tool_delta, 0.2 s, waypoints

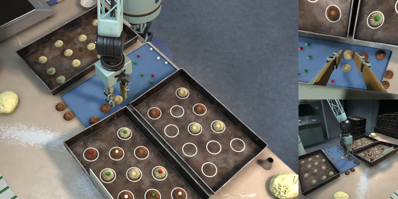R -126 1212 794, 0 100 0, -76 0 -66, 53. Base. Camera 2111, 1 84 54, 100 -1 0

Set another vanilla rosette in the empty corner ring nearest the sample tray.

R500500500500500500482 B500500500
